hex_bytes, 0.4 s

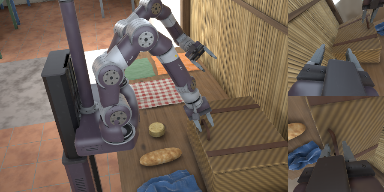R 195 792 971, 37 93 4, 92 -37 11, 42. L 258 673 1292, 50 25 -83, -70 68 -22, 70. Base. Camera 1011, -4 54 84, 100 8 0

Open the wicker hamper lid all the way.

8027F581B8008008008D9800800800800800800416800800800
